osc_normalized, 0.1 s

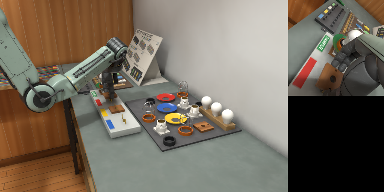R 436 330 72, 0 0 -100, -17 98 0, 54, tips 20 18 149, 30 91 150, 8 91 150, -13 51 67. Base. Camera 419 -762 512, 15 91 -39, 98 -17 -3

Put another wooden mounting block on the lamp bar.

[-0.003, 0.000, -0.015, 0.000, 0.000, 0.000, 0.33, 0.000, 0.000, 0.000, 0.000, 0.000, 0.000, 0.000, 0.000, 0.000, 0.000, 0.000, 0.000, 0.000, 0.000, 0.000]
